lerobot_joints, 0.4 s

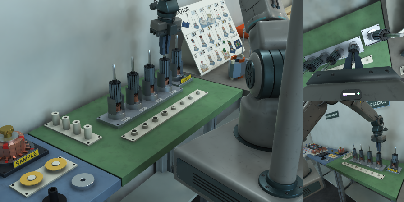R joints 37 44 30 84 -25 52 3, 640 -180 948, 11 -1 -99, -5 -100 0, 8. Torso joints 521. Camera -407 765 1407, 69 -58 -43, -65 -76 -1
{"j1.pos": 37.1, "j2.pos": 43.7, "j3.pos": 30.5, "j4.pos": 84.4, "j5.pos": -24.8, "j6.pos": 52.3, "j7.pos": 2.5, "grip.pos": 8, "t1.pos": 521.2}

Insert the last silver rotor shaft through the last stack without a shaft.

{"j1.pos": 37.0, "j2.pos": 43.6, "j3.pos": 30.3, "j4.pos": 84.5, "j5.pos": -24.7, "j6.pos": 52.2, "j7.pos": 3.0, "grip.pos": 24, "t1.pos": 521.1}
